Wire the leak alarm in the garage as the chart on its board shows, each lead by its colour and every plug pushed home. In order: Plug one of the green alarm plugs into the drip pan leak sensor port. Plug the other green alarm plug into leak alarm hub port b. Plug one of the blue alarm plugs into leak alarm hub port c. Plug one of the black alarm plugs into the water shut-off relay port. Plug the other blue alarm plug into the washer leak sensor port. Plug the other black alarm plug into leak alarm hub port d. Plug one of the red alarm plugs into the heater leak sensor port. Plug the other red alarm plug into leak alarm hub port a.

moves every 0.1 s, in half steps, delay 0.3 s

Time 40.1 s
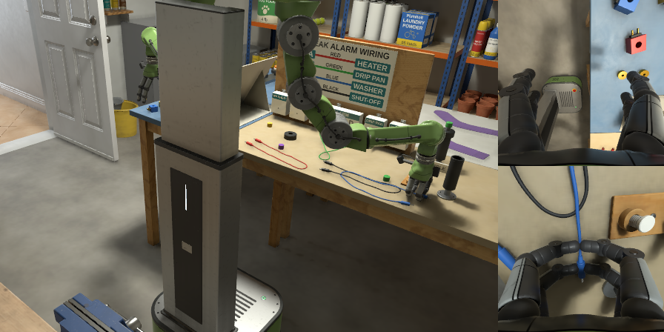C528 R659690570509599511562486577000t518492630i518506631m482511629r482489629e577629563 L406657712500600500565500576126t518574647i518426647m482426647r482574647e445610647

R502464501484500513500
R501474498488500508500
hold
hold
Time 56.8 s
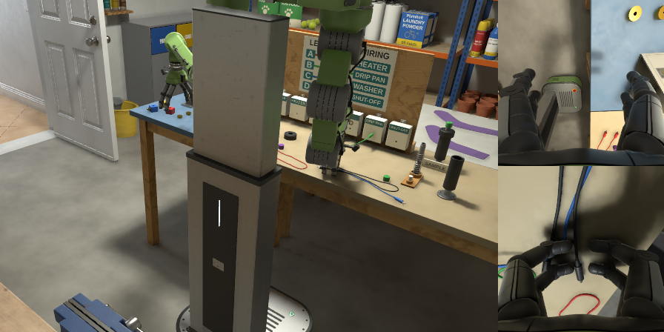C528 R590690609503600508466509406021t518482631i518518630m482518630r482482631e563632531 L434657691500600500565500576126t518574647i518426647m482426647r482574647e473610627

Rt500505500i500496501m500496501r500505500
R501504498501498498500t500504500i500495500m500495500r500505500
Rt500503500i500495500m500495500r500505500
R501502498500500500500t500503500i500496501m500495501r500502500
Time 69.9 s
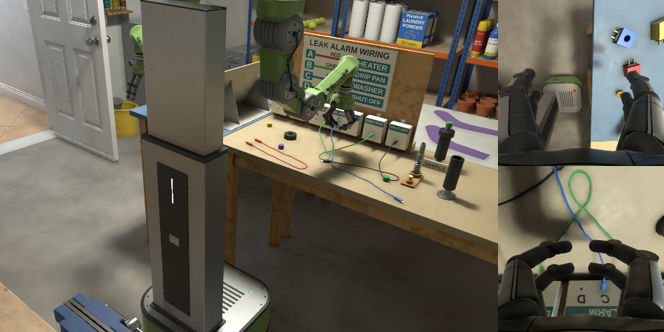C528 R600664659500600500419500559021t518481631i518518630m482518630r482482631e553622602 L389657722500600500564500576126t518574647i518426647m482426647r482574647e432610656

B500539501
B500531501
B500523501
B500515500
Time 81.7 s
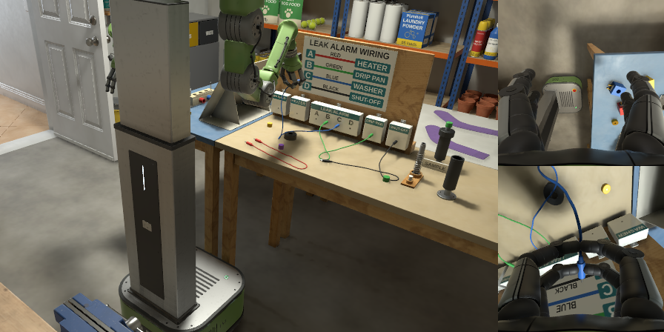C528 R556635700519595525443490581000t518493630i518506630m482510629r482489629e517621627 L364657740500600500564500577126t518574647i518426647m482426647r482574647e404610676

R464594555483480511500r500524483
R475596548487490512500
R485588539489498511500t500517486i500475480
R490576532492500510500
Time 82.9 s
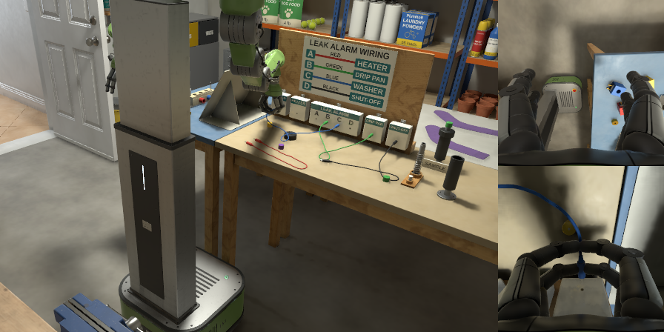C528 R538677725501600500419501559000t518493631i518505630m482510629r482490629e516615650 L364657740500600500564500577126t518574647i518426647m482426647r482574647e404610676

hold
hold
R501498496
R504498495
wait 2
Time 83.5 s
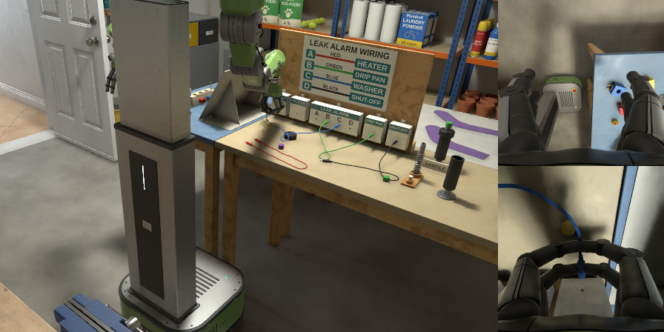C528 R538677725500600500419500559000t518493631i518505630m482510629r482490629e516614651 L364657740500600500564500577126t518574647i518426647m482426647r482574647e404610676

hold
R500500500
R503500503
R506498507
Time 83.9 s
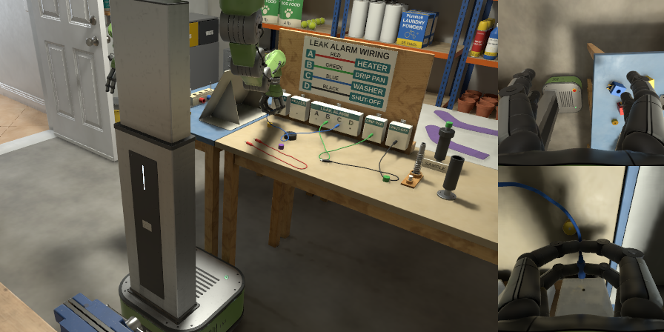C528 R538677725500600500420500559000t518493631i518505630m482510629r482490629e516615650 L364657740500600500564500577126t518574647i518426647m482426647r482574647e404610676

R505496508501502498500
R505498508
R506498507
R506498507
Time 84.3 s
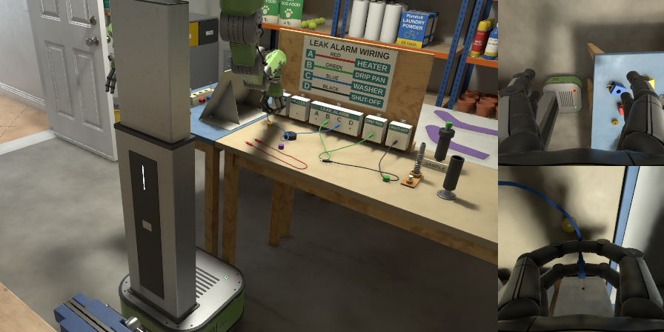C528 R539677726500600500420500559000t518493631i518505630m482510629r482490629e517613652 L364657740500600500564500577126t518574647i518426647m482426647r482574647e404610676

R504498506
R506496507
R507498505
R507496505
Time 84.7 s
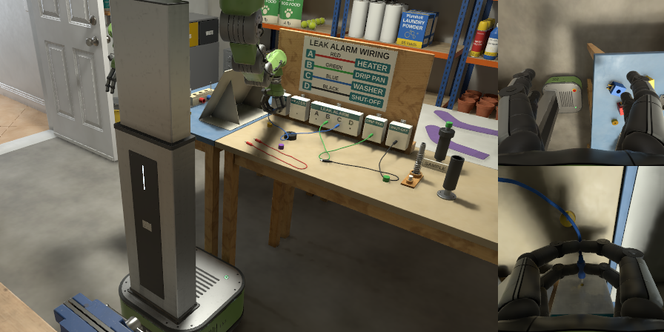C528 R540677728500600500420500560000t518493631i518505630m482510629r482490629e518611654 L364657740500600500564500577126t518574647i518426647m482426647r482574647e404610676

R507496505
R508494507
R510494508
R509494510
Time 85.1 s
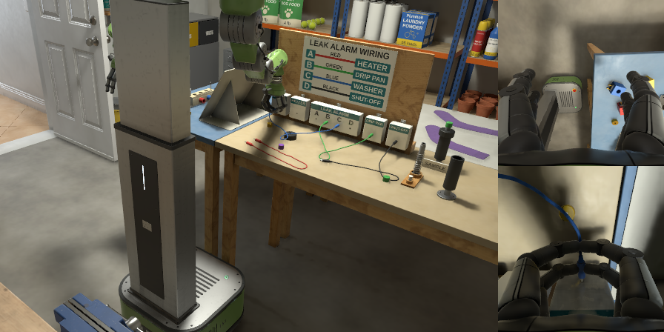C528 R541677730500600500420500560000t518493631i518505630m482510629r482490629e518609656 L364657740500600500564500577126t518574647i518426647m482426647r482574647e404610676

R509494510m500476483
R512494513
R514494514
R514492514
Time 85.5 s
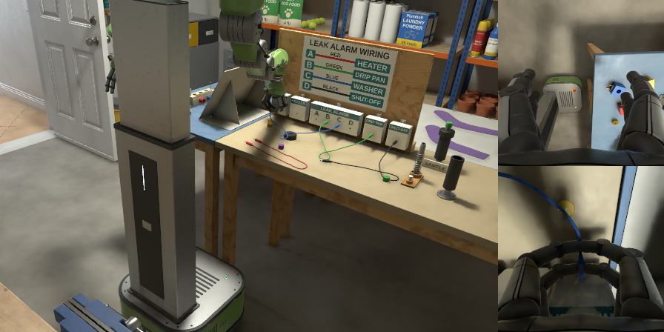C528 R542677731500600499420500560000t518493631i518505630m482510629r482490629e519606658 L363657740500600500564500577126t518574647i518426647m482426647r482574647e404610676

R509494510
R510494508
R507494505
R504496500
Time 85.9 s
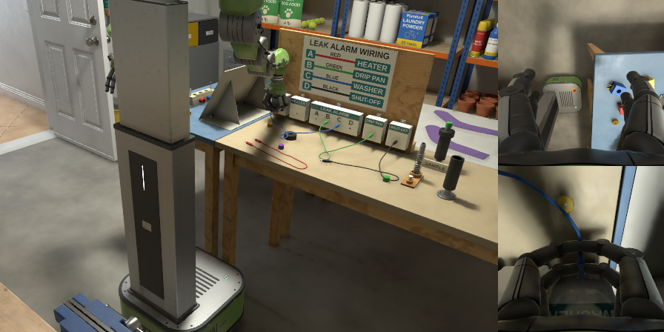C528 R543677732500600499420500560000t518493631i518505630m482510629r482489629e520603660 L363657740500600500564500577126t518574647i518426647m482426647r482574647e404610676

R501496496t500518486
R498496493
hold
hold
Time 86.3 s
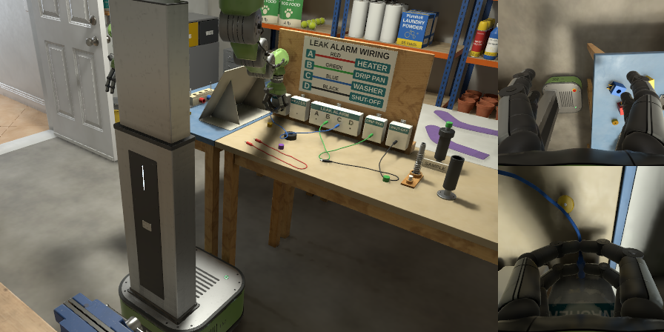C528 R543677732500600500420500560000t518493631i518505630m482510629r482490629e520604659 L364657740500600500564500577126t518574647i518426647m482426647r482574647e404610676

hold
hold
R500498496500502500500t500517487i500475481m500477483
R500498496499502502500t500510491i500484488m500484489r500516489
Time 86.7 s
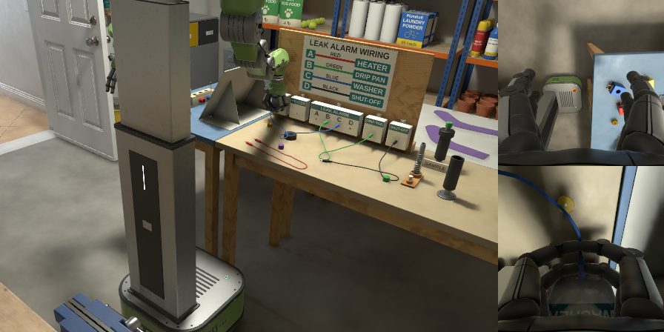C528 R543677732500600500420500560000t518493631i518505630m482510629r482490629e520606658 L364657740500600500564500577126t518574647i518426647m482426647r482574647e404610676

Rt500498497i500501497m500498497r500503497
R498494493t500490500i500512500m500507501r500493501
R498486493t500489500i500514501m500508501r500492501
R496478488m500508501r500492501
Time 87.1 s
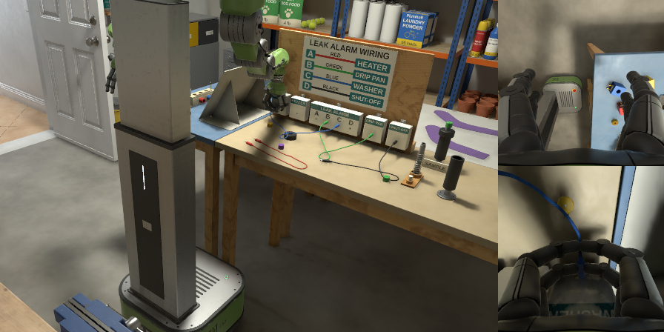C528 R543677732500600500420500561000t518492631i518505630m482510630r482489630e520605659 L364657740500600500564500577126t518574647i518426647m482426647r482574647e404610676

R494472470500492500500t500497500i500505501m500503501r500496501
R492474443500482500500i500501500r500499500
R499474418500472500500r500501500
R508474400500462500500i500499500
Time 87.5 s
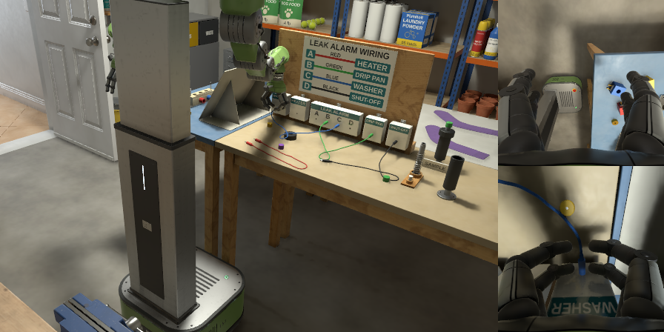C528 R542673730500600500420500560021t518481630i518518631m482519630r482482630e519606657 L364657740500600500564500577126t518574647i518426647m482426647r482574647e404610676

R524480393498452499500
R540490395497446501500
R551498402497442501500
R558502404496440499500
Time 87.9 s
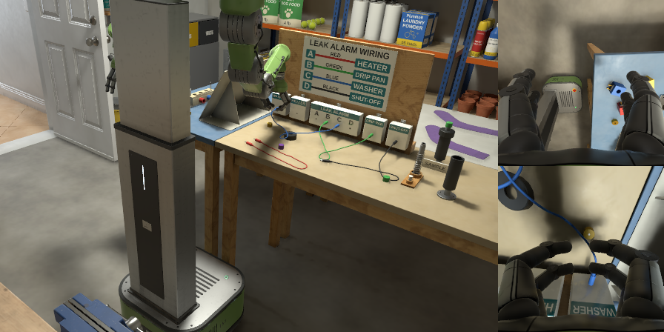C528 R543668713500600501408500540021t518481630i518518631m482518631r482482630e517619643 L364657740500600500564500577126t518574647i518426647m482426647r482574647e404610676

R561502403496440499500
R561504403497440501500
R560504405498440499500
R560504405498440499500
